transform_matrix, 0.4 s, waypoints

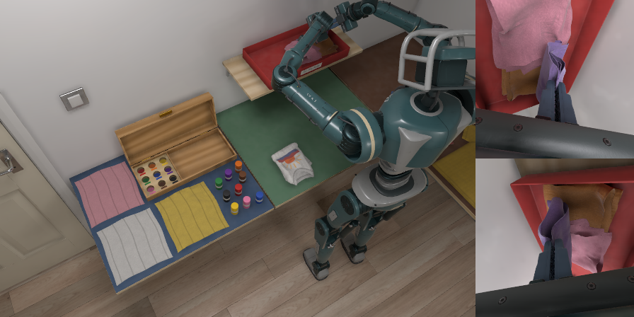R 645 -29 455, 49 41 -77, -80 -13 -58, 3. L 633 54 455, 58 -25 -78, 81 12 57, 4. Base. Camera -501 871 1570, 50 -21 -84, -37 -93 2
right matrix: 0.339 -0.802 0.492 0.645 -0.902 -0.128 0.412 -0.029 -0.267 -0.583 -0.767 0.455; gripper: 0.003
left matrix: 0.047 0.814 0.578 0.633 0.961 0.121 -0.248 0.054 -0.272 0.567 -0.777 0.455; gripper: 0.004
base: 0.000 0.000 0.000

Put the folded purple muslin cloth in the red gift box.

right matrix: 0.321 -0.839 0.439 0.628 -0.904 -0.133 0.406 -0.032 -0.282 -0.527 -0.802 0.439; gripper: 0.006
left matrix: 0.032 0.847 0.531 0.614 0.959 0.124 -0.254 0.051 -0.281 0.518 -0.808 0.438; gripper: 0.006
